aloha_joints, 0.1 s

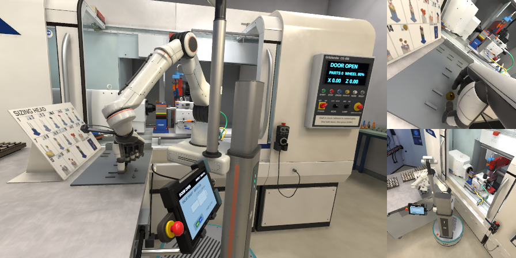R joints -84 28 107 -53 90 124, 216 419 939, 2 -2 -100, 62 -78 3, 22, tips 23 36 155, 24 97 156, 9 62 105, -14 57 94, -30 55 85. Torso joints 581. Base. Camera -393 911 1273, 49 -85 -20, -86 -51 4
[-1.471, 0.497, 1.874, -0.932, 1.574, 2.157, 0.16, 0.023, 0.036, 0.155, 0.024, 0.097, 0.156, 0.009, 0.062, 0.105, -0.014, 0.057, 0.094, -0.030, 0.055, 0.085, 0.581, 0.000, 0.000, 0.000]

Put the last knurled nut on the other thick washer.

[-1.471, 0.510, 1.882, -0.924, 1.546, 2.177, 0.16, 0.023, 0.036, 0.155, 0.024, 0.098, 0.157, 0.009, 0.062, 0.106, -0.014, 0.057, 0.094, -0.030, 0.056, 0.084, 0.581, 0.000, 0.000, 0.000]
